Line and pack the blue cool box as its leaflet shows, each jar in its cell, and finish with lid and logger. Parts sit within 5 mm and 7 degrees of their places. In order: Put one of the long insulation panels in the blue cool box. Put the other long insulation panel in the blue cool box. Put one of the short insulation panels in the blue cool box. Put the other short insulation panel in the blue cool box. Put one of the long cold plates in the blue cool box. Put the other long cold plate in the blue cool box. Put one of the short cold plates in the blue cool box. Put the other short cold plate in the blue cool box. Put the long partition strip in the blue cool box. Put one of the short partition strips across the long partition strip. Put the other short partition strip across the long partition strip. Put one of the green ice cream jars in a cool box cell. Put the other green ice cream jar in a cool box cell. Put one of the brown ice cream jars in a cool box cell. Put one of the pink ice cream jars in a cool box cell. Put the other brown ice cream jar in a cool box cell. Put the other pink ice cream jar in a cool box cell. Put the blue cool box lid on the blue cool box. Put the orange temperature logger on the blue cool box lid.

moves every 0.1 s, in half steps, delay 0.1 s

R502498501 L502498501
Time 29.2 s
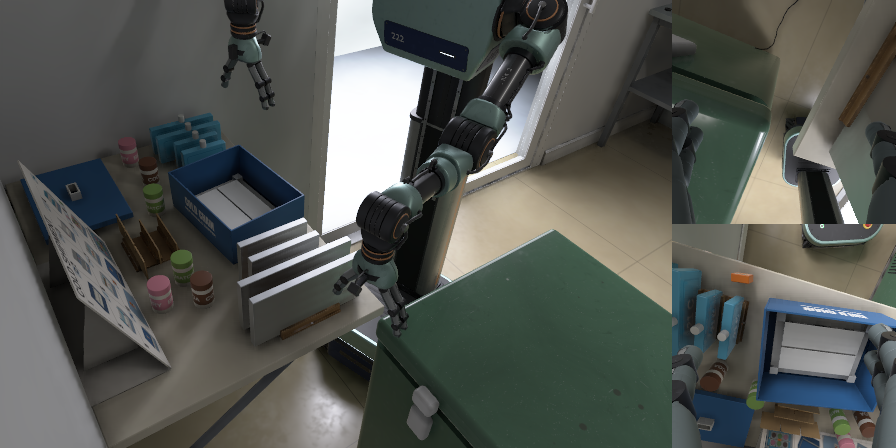C541 R454670563500600500580500440126t500425646i512574647m488574647e462553616 L529708425500600500420500560126t500575645i512426647m488426647e577652490

R502494501 L502494501
R503482503e500484494 L502482501e498480499
R503466503e498468494 L503466503e499464498
R503454503e501456496 L503452503e498452499
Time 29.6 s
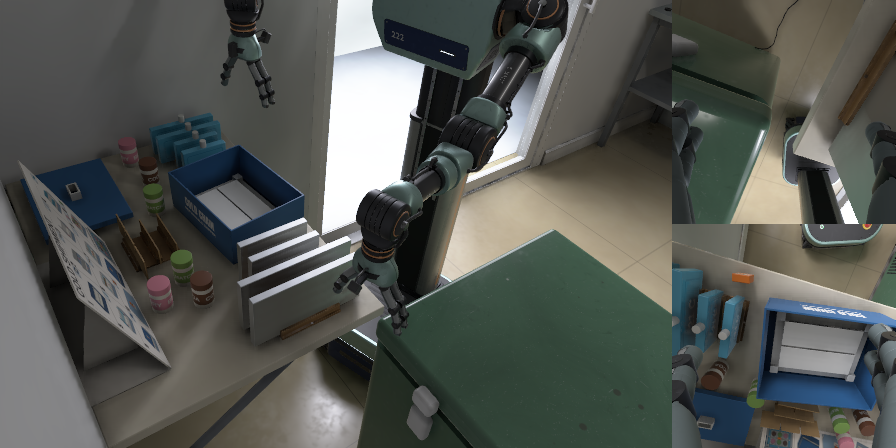C541 R454668563500600500580500440126t500425646i512574647m488574647e463551616 L529706425500600500420500560126t500575645i512426647m488426647e577651489

R503446503e504452499 L503446503e497452497
R503450503e503456497 L502450501e497454497
R502456501e500458494 L502456501e497454497
R502458501e500458494 L502458501e499454498
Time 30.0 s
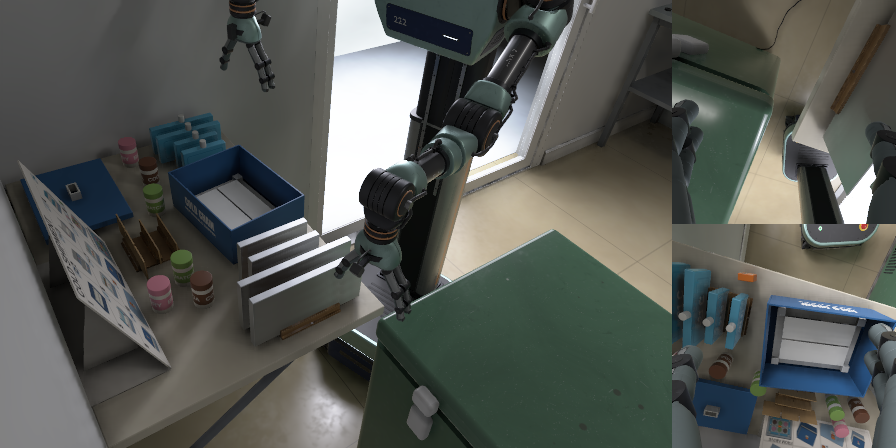C541 R454657563500600500580500440126t500425646i512574647m488574647e463542617 L529695426500600500420500560126t500575645i512426647m488426647e577642490

R502458499e500458492 L502458501e499454498
R502458501e500458492 L502458501e499454498
R503460503e500460492 L505460503e499456498
R503458503e500458494 L505458503e499454498
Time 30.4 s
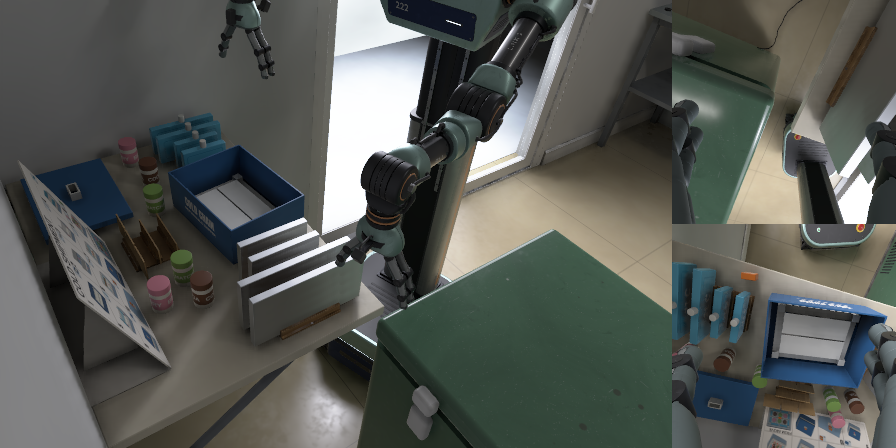C541 R454648563500600500580500440126t500425646i512574647m488574647e463533617 L529687425500600500420500560126t500575645i512426647m488426647e577633489

R503464503e497460488 L505464503e499454498
R502476501e496470486 L502476501e497460497
hold
hold
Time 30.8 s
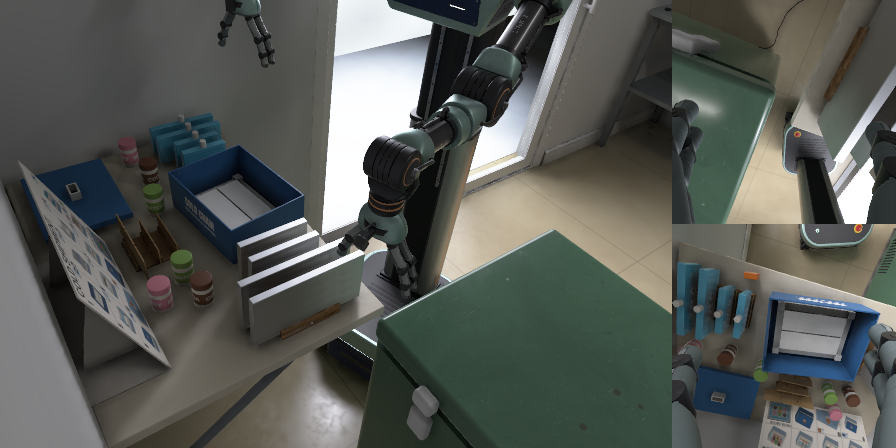C541 R454642563500600500580500440126t500425646i512574647m488574647e463525616 L529681426500600500420500560126t500575645i512426647m488426647e577625490

hold
hold
hold
B501500504
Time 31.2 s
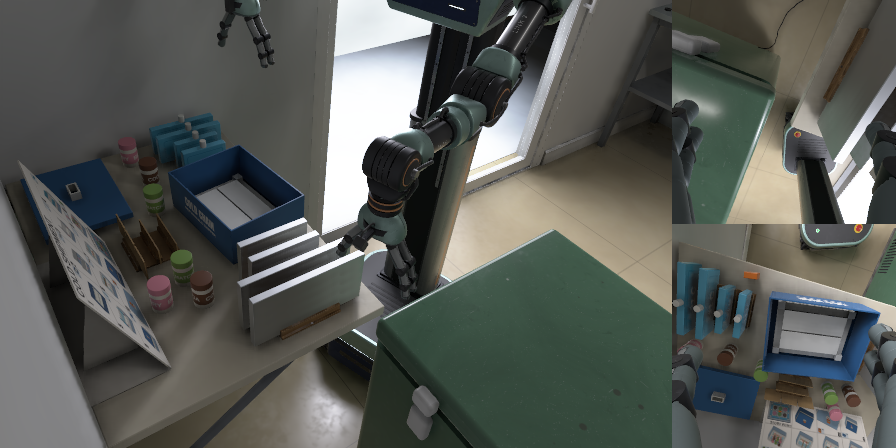C541 R454643562500600500580500440126t500425646i512574647m488574647e463525616 L529681425500600500420500560126t500575645i512426647m488426647e577624490

R503498503 B503501516
B506503534
B509504550
B511504560
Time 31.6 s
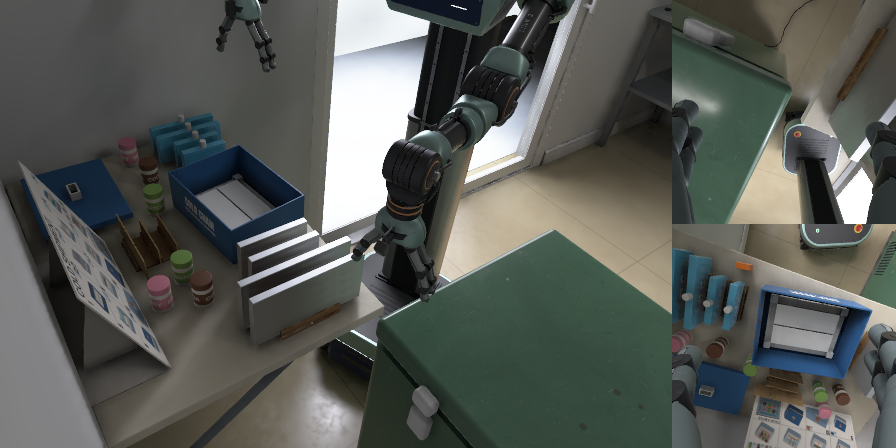C541 R455643553501600499584499446126t500425646i512574647m488574647e461525609 L540680422500600500416501554126t500575645i512426647m488426647e582624488

B511505562
B510505559
B508504547
B505502531
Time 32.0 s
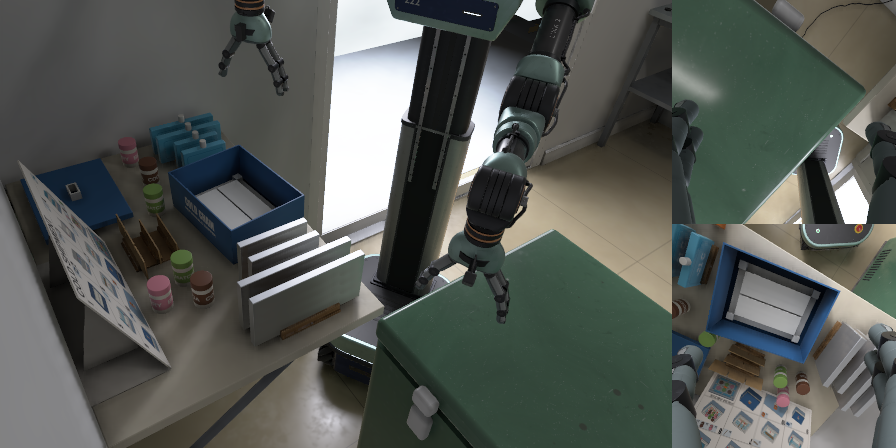C541 R464643525500600501592500461126t500425646i512574647m488574647e459525583 L570681410500600500408500539126t500575645i512426647m488426647e599624485

B502501513
hold
hold
hold
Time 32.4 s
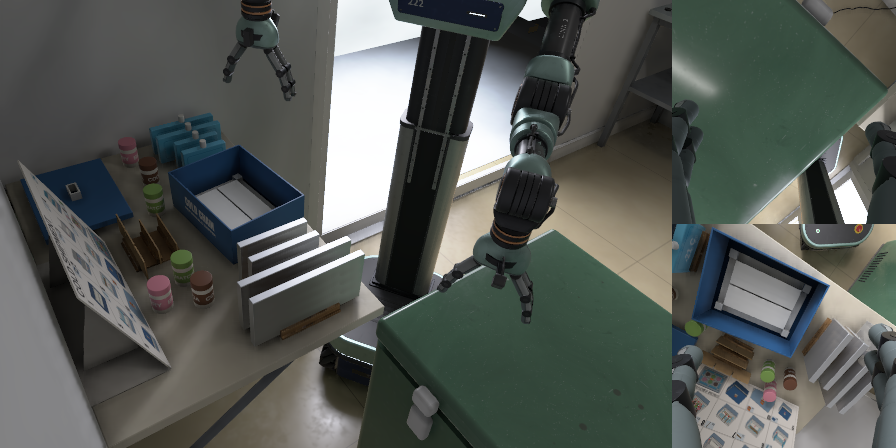C541 R467642521500600500594500465126t500425646i512574647m488574647e459525575 L577681411500600500406500535126t500575645i512426647m488426647e605625485

hold
hold
hold
hold
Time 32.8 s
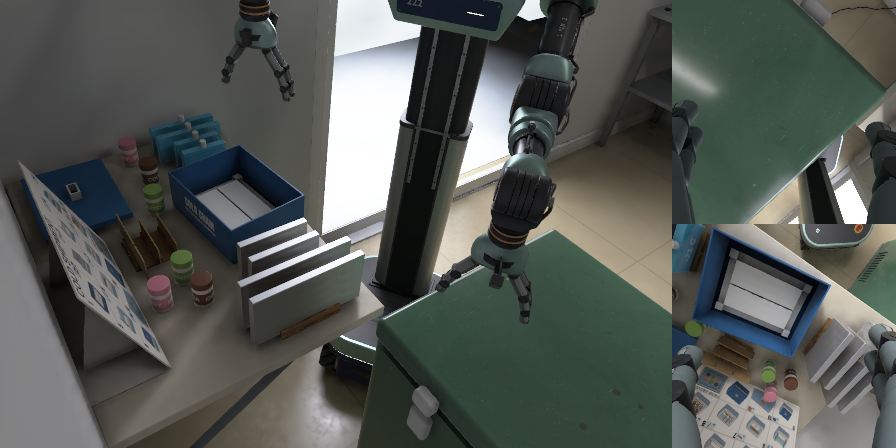C541 R466643521500600500594500465126t500425646i512574647m488574647e460525575 L576681410500600500406500535126t500575645i512426647m488426647e605624485

hold
hold
hold
R504500501499500498500
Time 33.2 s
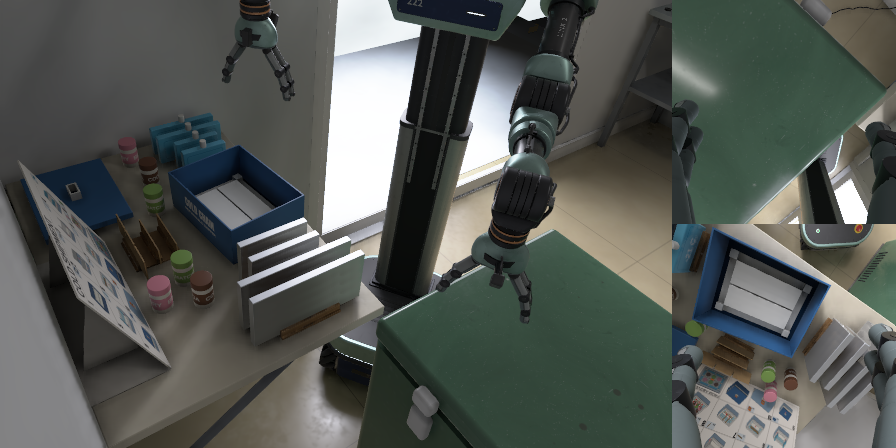C541 R466642521500600500594500465126t500425646i512574647m488574647e460525575 L576681410500600500406500535126t500575645i512426647m488426647e605625485

R508500498497500497500
R514502496494500493500
R519504493491500488500
R524506489488500485500
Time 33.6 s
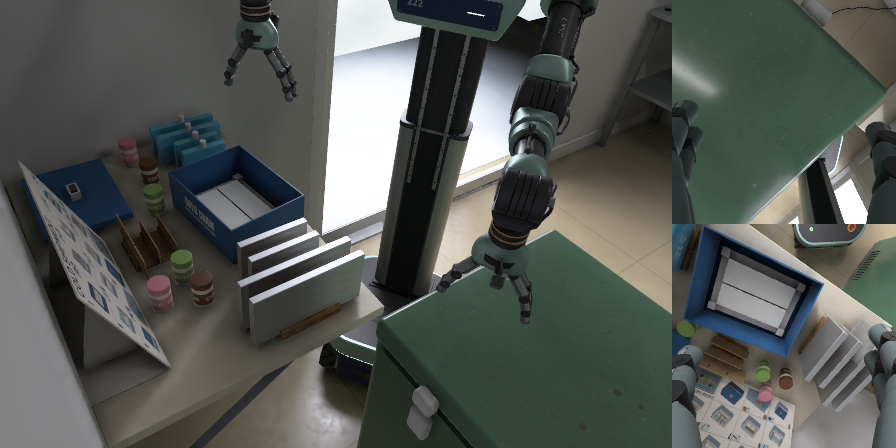C541 R468643520504600497594495465126t500425646i512574647m488574647e459526576 L576681410500600500406500535126t500575645i512426647m488426647e605624485

R529504486485500481500
R532504481482500478500
R534502474477502475500
R536498472474504474500
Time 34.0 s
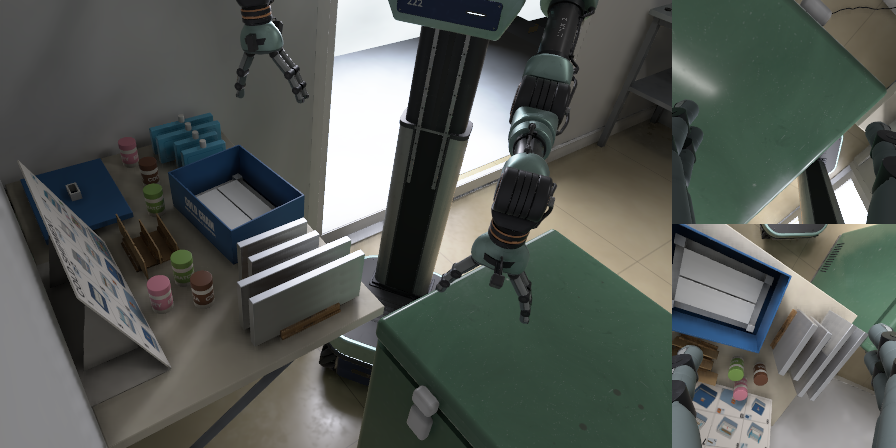C541 R474645515519597485591477466126t500425646i512574647m488574647e454531579 L576681410500600500406500535126t500575645i512426647m488426647e605625485

R537494467470506473500
R536490463468508471500
R529486463466510474500
R522480459462512475500
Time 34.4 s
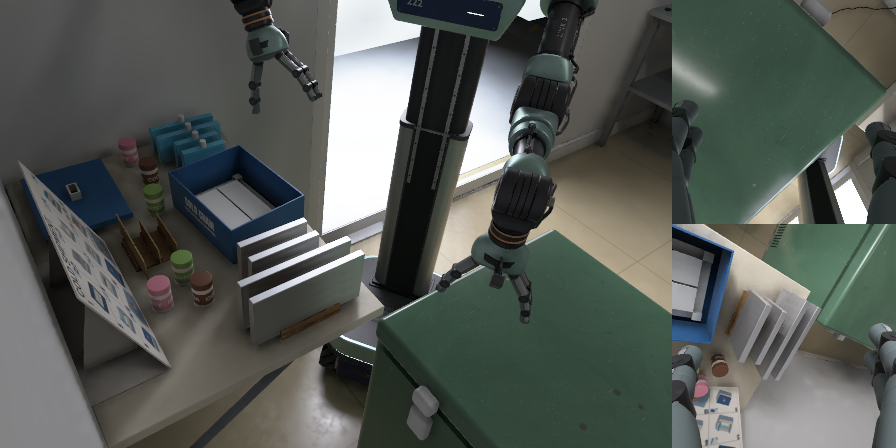C541 R482643507537586464582452470126t500425646i512574647m488574647e447540587 L576681410500600500406500535126t500575645i512426647m488426647e605624485

R517476456460516475500
R508474459461522477500
R496474462461524479500
R484472465462528481500e483586552 Le499494496
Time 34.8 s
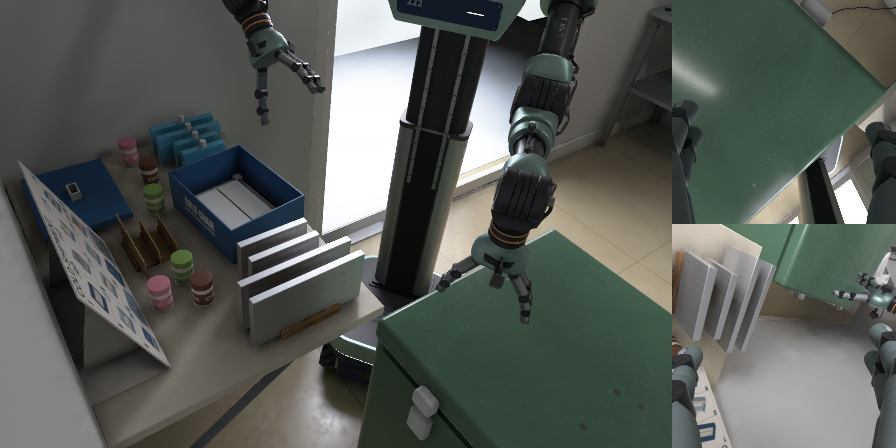C541 R485638496543564437568431477126t500425646i512574647m488574647e441554595 L576681410500600500406500535126t500575645i512426647m488426647e605624485

R473474470464532483500
R465480476469536485500
R458490484474540488500e504588545
R452496490478542489500e510592545
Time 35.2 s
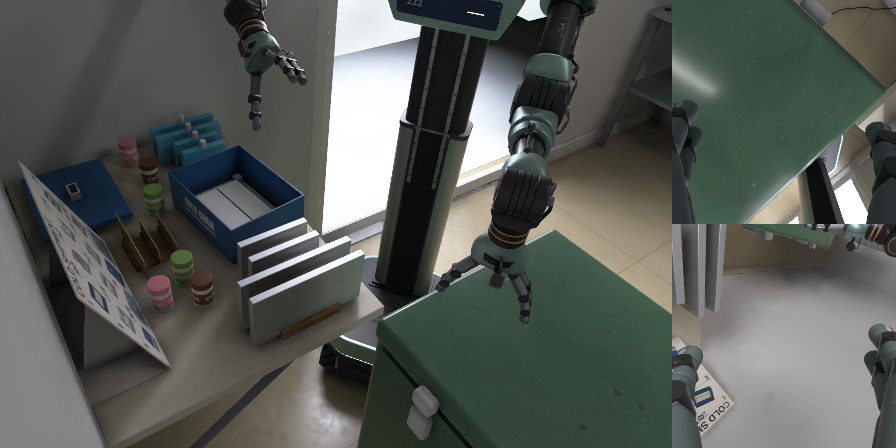C541 R477633488531541414554418481126t500425646i512574647m488574647e439572606 L576681410500600500406500535126t500575645i512426647m488426647e605624485

R448508499485542490500e516592545
R446516508489542490500e523590541
R449526518495542491500e526586536
R455534525502542491500e534582534
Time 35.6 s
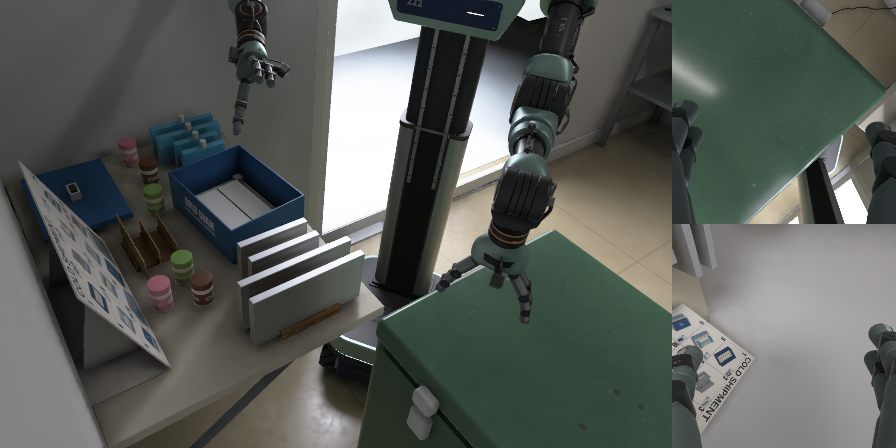C541 R465636487506530405540412474126t500425646i512574647m488574647e442591615 L576680410500600500406500535126t500575645i512426647m488426647e605624485

R462542529506538490500e537580531
R471550532510534489500e541576528
R478554535514530490500
R487556537516528490500
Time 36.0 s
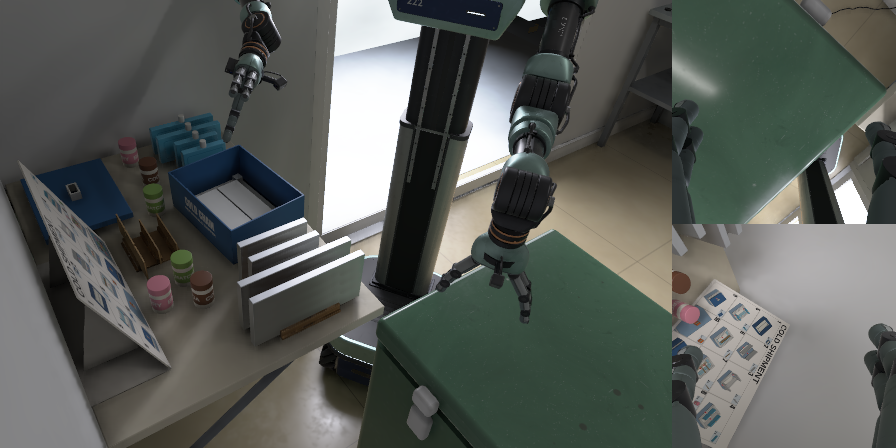C541 R457647493482536408524411461126t500425646i512574647m488574647e450608622 L576681410500600500406500535126t500575645i512426647m488426647e605624485

R497554536517522487500
R505554536517520487500
R511550534517516487500
R517546531517512487500
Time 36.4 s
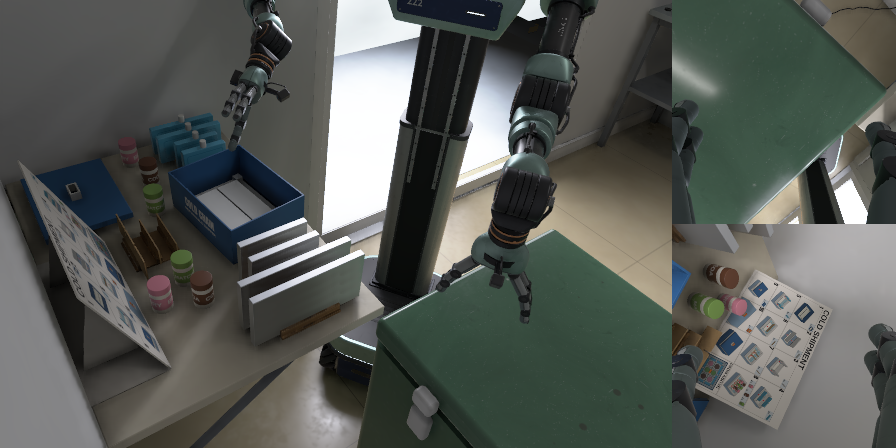C541 R456659500472549417509416447126t500425646i512574647m488574647e459621627 L576681410500600500406500535126t500575645i512426647m488426647e605624485

R517540526516508490500
R519536524514506490500
R520530521512504491500
R517522518510504491500
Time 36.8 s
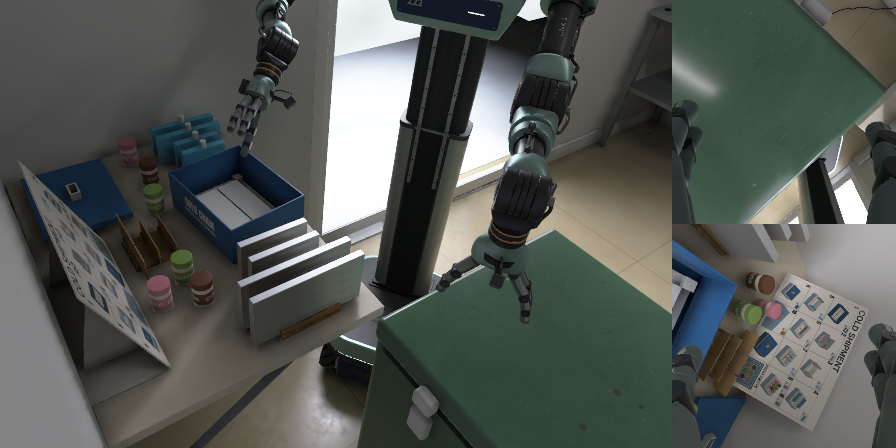C541 R459669506472560425499422438126t500425646i512574647m488574647e467629629 L576681410500600500406500535126t500575645i512426647m488426647e605624485

R514516513507502494500
R510510508505502497500
R506504507
R503498503
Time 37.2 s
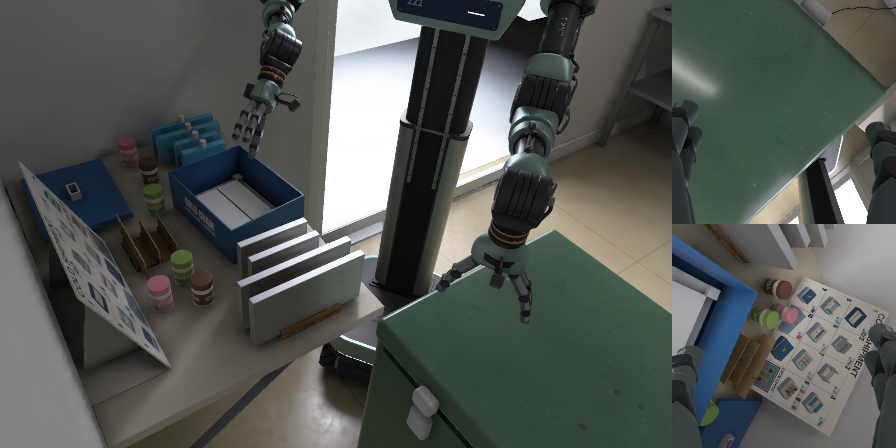C541 R462672508473565429495425434126t500425646i512574647m488574647e472633629 L576681410500600500406500535126t500575645i512426647m488426647e605624485

hold
hold
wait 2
R503496503
hold
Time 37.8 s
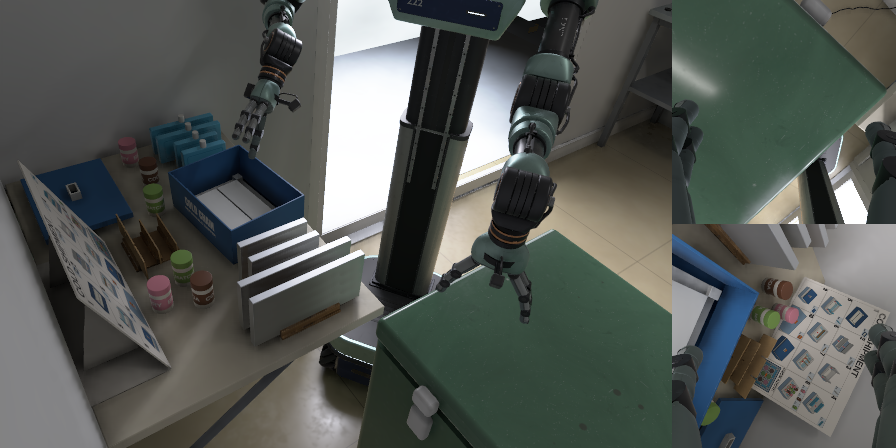C541 R462672508473565429495425434126t500425646i512574647m488574647e472633629 L576681410500600500406500535126t500575645i512426647m488426647e605624485

R503496503
hold
hold
R508502492503496497500t500501500i500499500m500499500
R513506480509492495500t500510500i500490500m500490500
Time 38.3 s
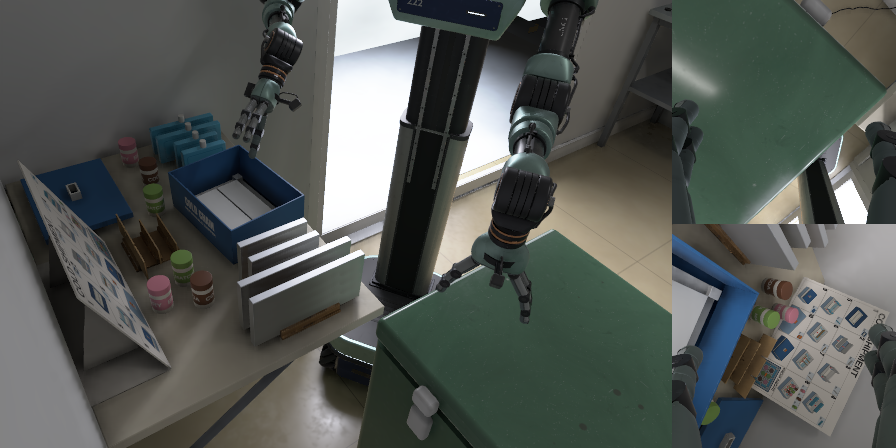C541 R462672508473565429495425434126t500425646i512574647m488574647e473634628 L576681410500600500406500535126t500575645i512426647m488426647e605624485

R514508476512490497500t500512500i500488500m500488500
R516508473512488497500t500511500i500489500m500489500
R518512468514486496500t500508499i500490499m500490499
R523514461517484495500t500507500i500489500m500489500
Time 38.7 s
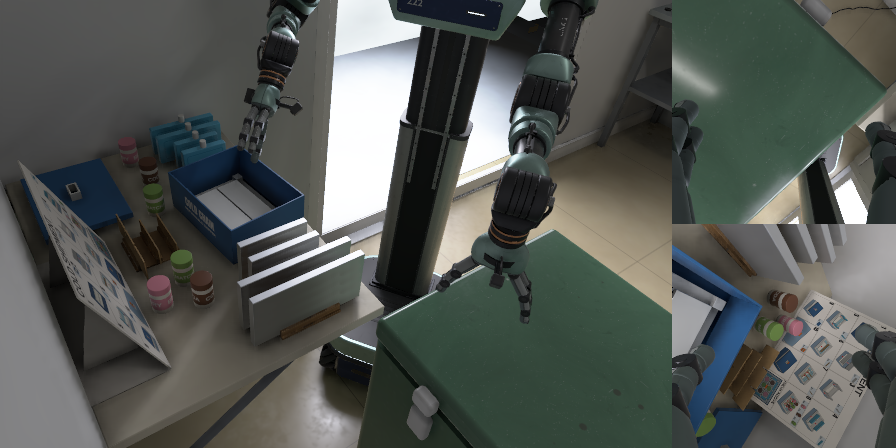C541 R464674503479570432498430428109t500436646i512562647m488562647e478641622 L576681410500600500406500535126t500575645i512426647m488426647e605624485

R525514456519482495500t500506500i500489500m500489500
R526516452522480496500t500506500i500488500m500488500
R528518449522480496500t500507500i500489500m500489500
R528516451522480496500t500507500i500489500m500489500
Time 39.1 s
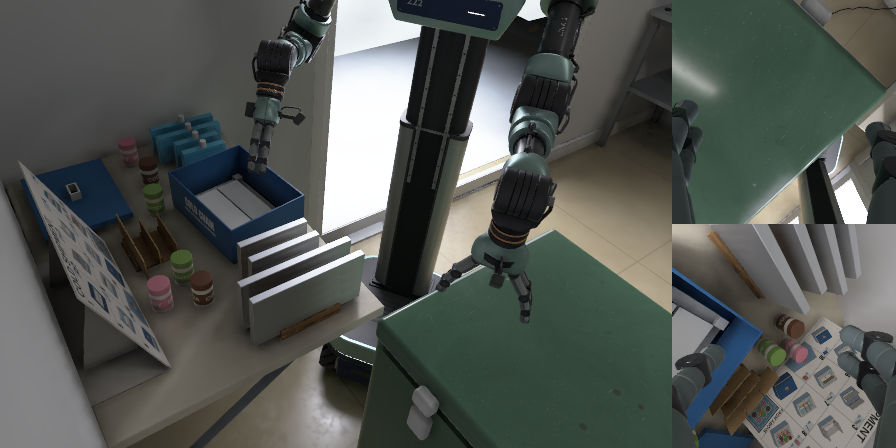C541 R469678494490580441506441419089t500444646i512550647m488550647e489653604 L576680410500600500406500535126t500575645i512426647m488426647e605624485

R528516451522480498500t500508500i500488500m500488500
R526516452521482501500t500509500i500488500m500488500
R526518452521480501500t500509500i500488500m500488500
R526518452523480500500t500509500i500488500m500488500
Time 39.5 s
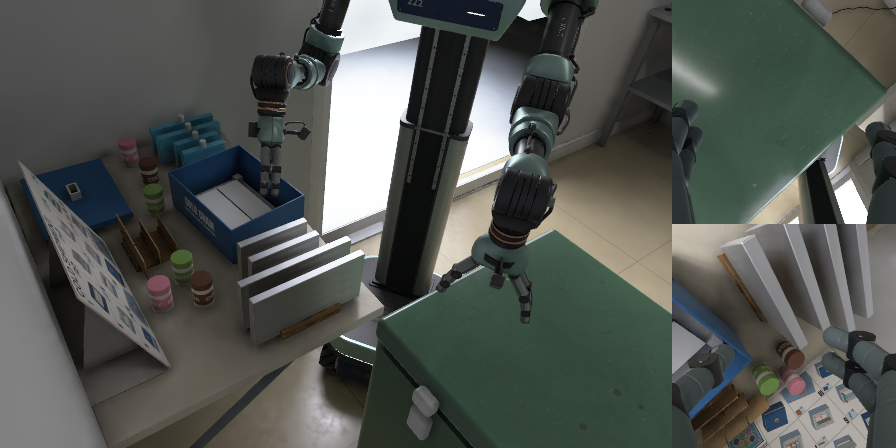C541 R476683483499589454517455413067t500453646i512537647m488537647e499657581 L576681410500600500406500535126t500575645i512426647m488426647e605624485

R528518449523480502500t500509500i500488500m500488500
R526516452521482503500t500512500i500494500m500494500
R526518452521482503500t500512500i500495500m500495500
R526518452519482503500t500512500
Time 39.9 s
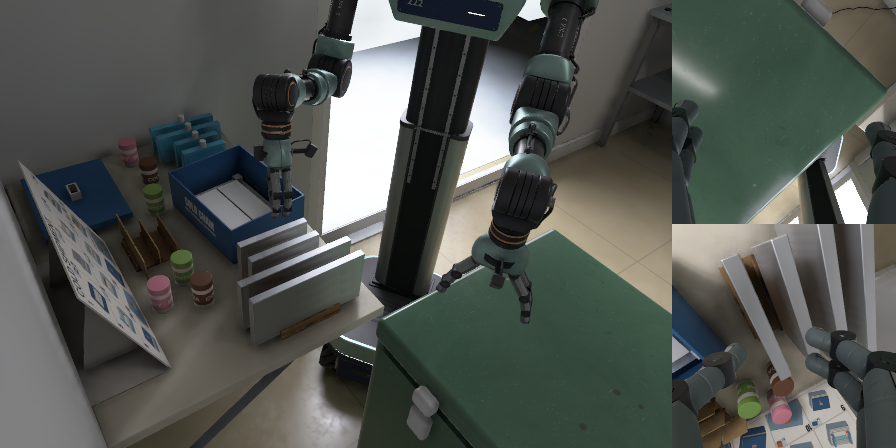C541 R481687472504595469531470410043t500464646i512524647m488524647e506654562 L576681410500600500406500535126t500575645i512426647m488426647e605624485

R527516453520482505500t500503499i500496499m500496499
R527516453520480507500t500511496i500489497m500489497
R525516456518482506500t500503499i500498499m500498499
R524516458516484506500t500512497i500493498m500493498
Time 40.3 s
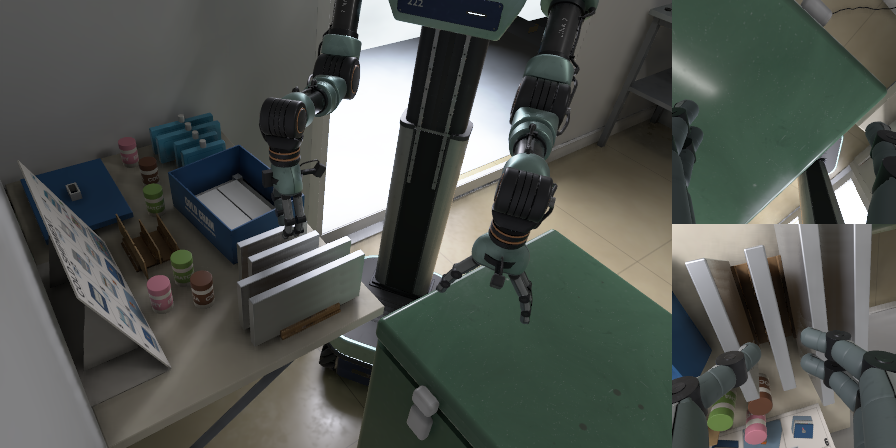C541 R487691462504599486544485412028t500474645i512519646m488519646e510646545 L577681410500600500406500535126t500575645i512426647m488426647e605625485

R520512466514486505500t500499502i500505502m500505502
R515508477509490504500t500502500i500500501m500500501
R512506482507492502500t500497502i500505501m500505501
R510504485507492502500
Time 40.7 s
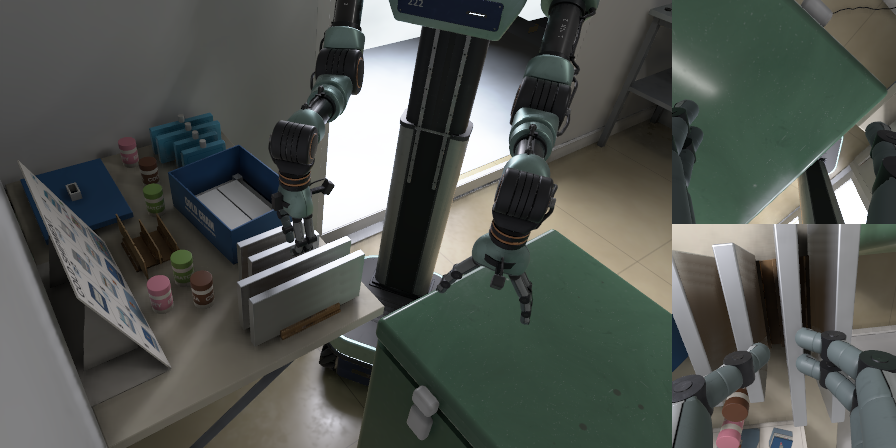C541 R491695454502600497554496416021t500479644i512518646m488518646e511637534 L577681410500600500406500535126t500575645i512426647m488426647e605625485

Ri500503500m500503500
R502498499
hold
hold
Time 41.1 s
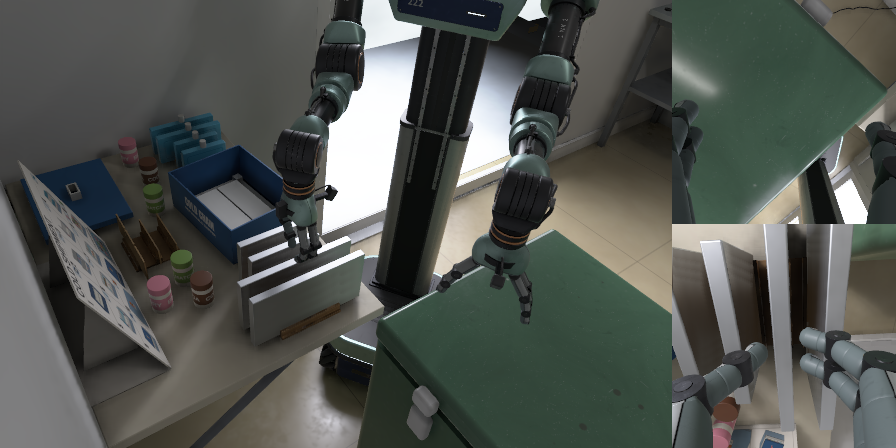C541 R493696451501600500557499418025t500478645i512521646m488521646e511633530 L577681410500600500406500535126t500575645i512426647m488426647e605625485

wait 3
R499498504
hold
hold
R501498504
R501498504501500502500
R501506504
R501520504
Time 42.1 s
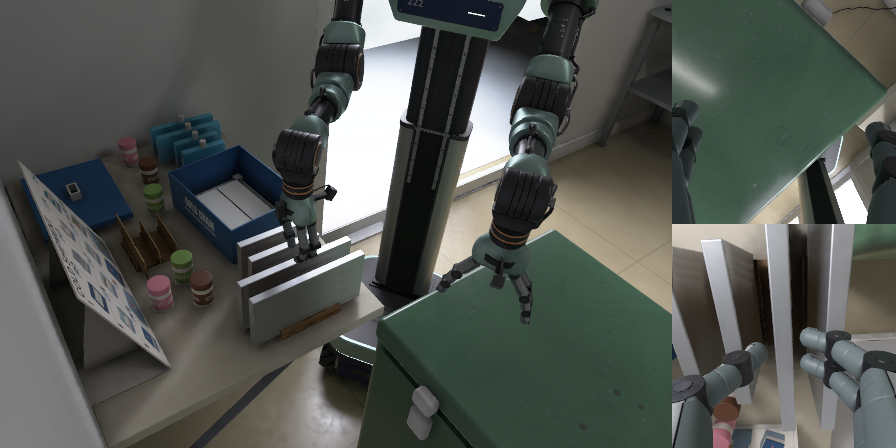C541 R492696452500600500557500418025t500478645i512521646m488521646e511633530 L577681410500600500406500535126t500575645i512426647m488426647e605625485

R502530506501500502500
R502530506
R501528504
R499526502
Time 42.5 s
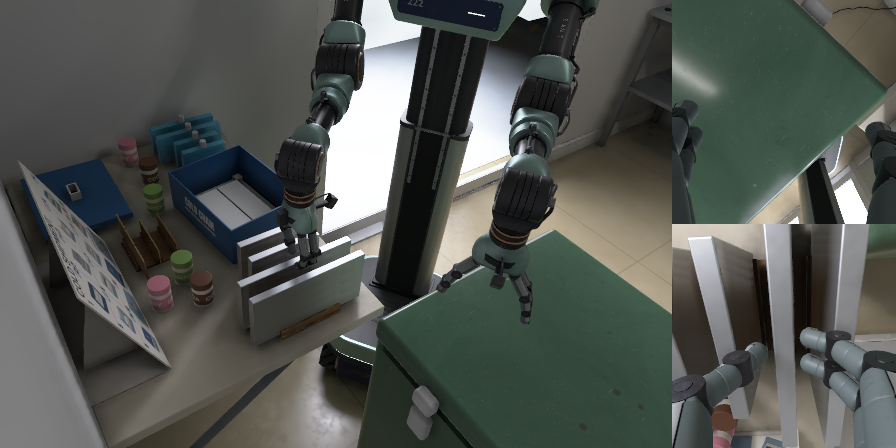C541 R493702452499600501557501418025t500478645i512521646m488521646e510633530 L577681410500600500406500535126t500575645i512426647m488426647e605625485

R499520504t500505500i500496500m500496500
R501510504
R501504504t500505500i500496500m500496500
Rt500505500i500496500m500496500
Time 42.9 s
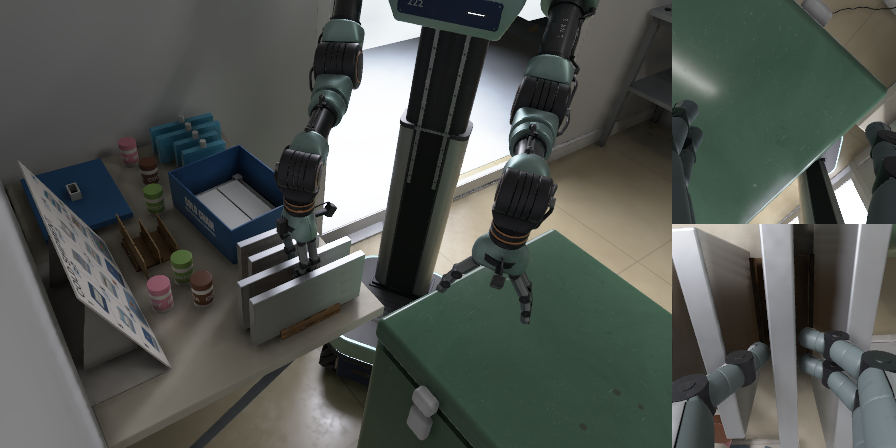C541 R493706452499600500557501418020t500481645i512518646m488519646e510632529 L577681410500600500406500535126t500575645i512426647m488426647e605625485

Rt500505500i500496500m500496500
R501498504t500499500i500499500m500496500
Rt500508497i500495498m500495498
Rt500516492i500488495m500488495
Rt500524488i500483493m500484493
hold
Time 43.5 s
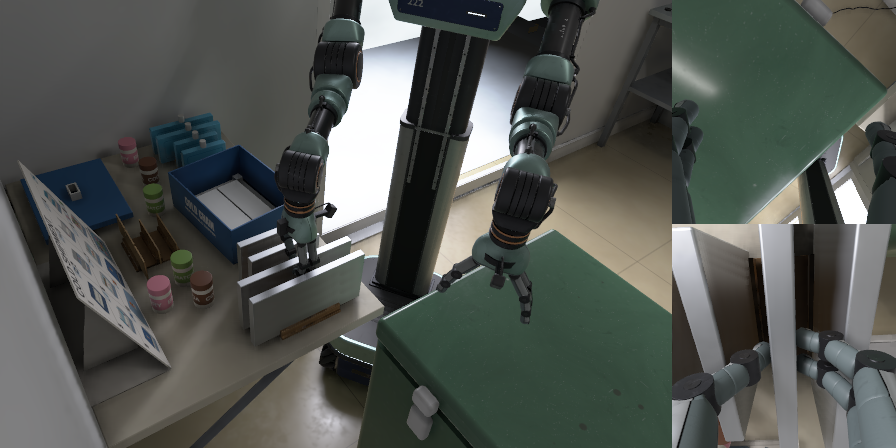C541 R493707452499600500557501418013t500485645i512515646m488515646e510632529 L577681410500600500406500535126t500575645i512426647m488426647e605625485

Rm500483493
R499482504i500483493
R499456504
R499426502498500501500
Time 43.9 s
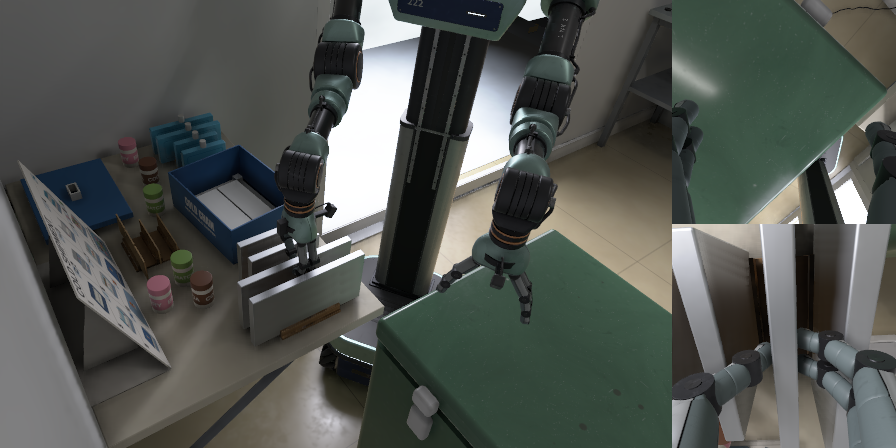C541 R493706452499600500557501418012t500486645i512515646m488515646e510632529 L577681410500600500406500535126t500575645i512426647m488426647e605625485

R498400501494500502500
R497388503492498502500
R495384503488498503500
R489386513487498506500
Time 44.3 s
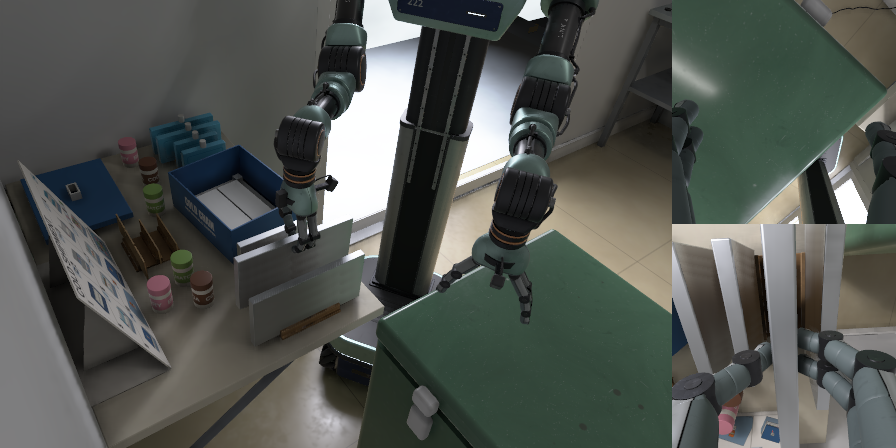C541 R492687452499600497557498418012t500486645i512515646m488515646e512635531 L577681410500600500406500535126t500575645i512426647m488426647e605625485

R483392529485496506500
R480410541485484506500
R478440549486468510500
R478470556487458514500
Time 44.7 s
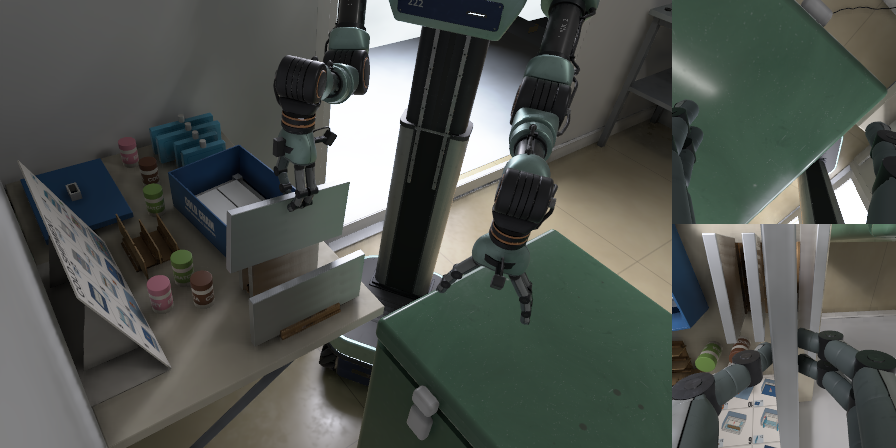C541 R489665456495599485562491422012t500486645i512515646m488515646e514639535 L577681410500600500406500535126t500575645i512426647m488426647e605625485

R477486560490454515500
R475496569490454515500
R473506578492454515500
R472514588495452514500
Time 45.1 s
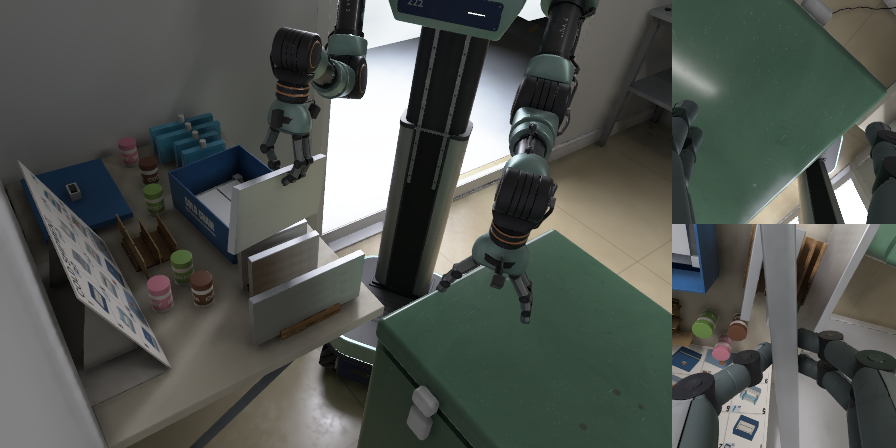C541 R483661468492596474584493447012t500486645i512515646m488515646e513647546 L577681410500600500406500535126t500575645i512426647m488426647e605625485

R471518593498450515500
R473520592502452514500
R473520594507452511500
R477518593511452510500
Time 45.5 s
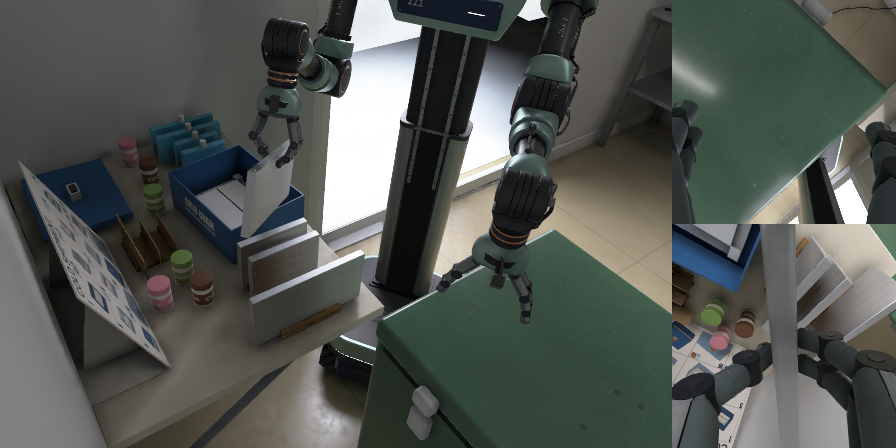C541 R477665487492595469598502480012t500486645i512515646m488515646e503655567 L576681410500600500406500535126t500575645i512426647m488426647e605625485

R479516591515452508500
R479514593516454506500
R479510593518456504500
R480512596521456503500
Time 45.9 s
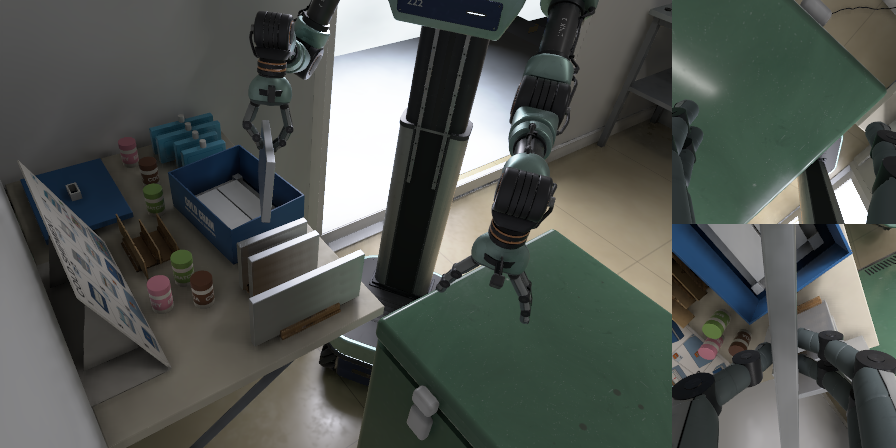C541 R472669507496597476598508517012t500486645i512515646m488515646e484653589 L576681410500600500406500535126t500575645i512426647m488426647e605624485

R479514601523456502500
R482514596522458498500
R487518582520458497500
R491520567518460497500
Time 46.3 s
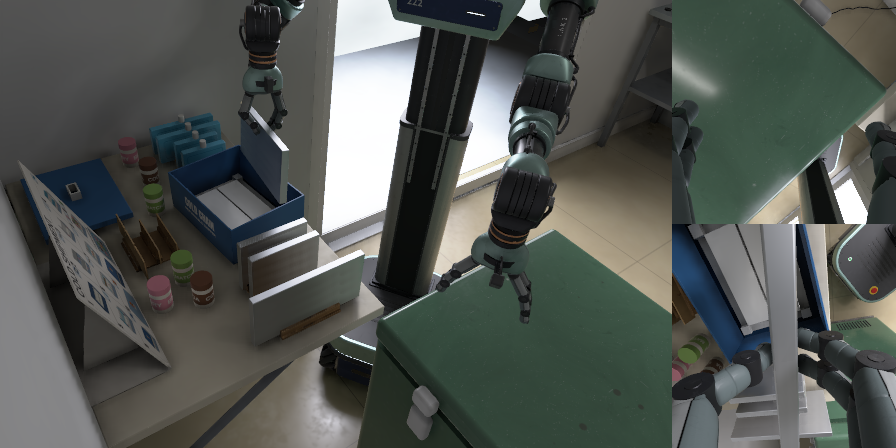C541 R468672528500600491588504548012t500486645i512515646m488515646e463635610 L576680410500600500406500535126t500575645i512426647m488426647e605624485

R495520545514470498500
R497514528510482497500
R499506513506492498500
hold
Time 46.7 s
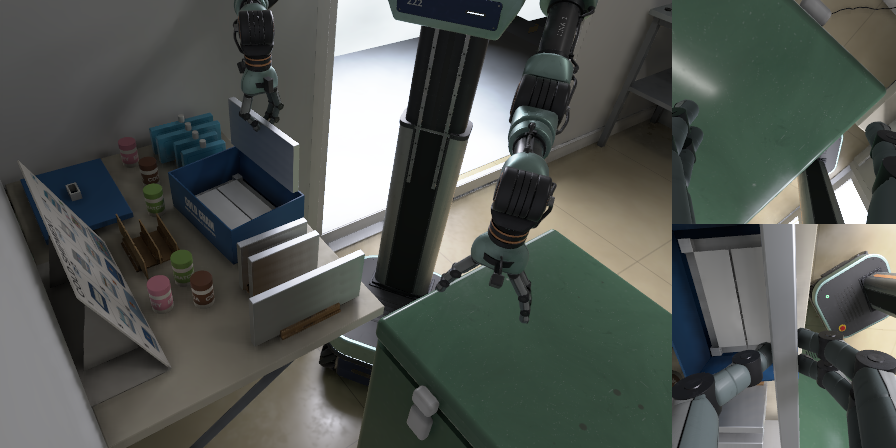C541 R466677538503600502574497567012t500486645i512515646m488515646e457625616 L576681410500600500406500535126t500575645i512426647m488426647e605624485

hold
hold
hold
hold
